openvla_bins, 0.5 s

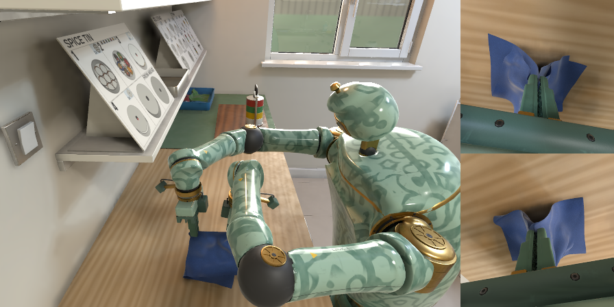R -101 217 822, 6 89 45, 14 -45 88, 3. L 10 234 814, -13 86 49, -15 47 -87, 2. Base. Camera 676, 2 -88 -47

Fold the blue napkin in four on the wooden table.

141 110 109 128 124 125 4 144 103 110 128 120 127 0 128 128 128
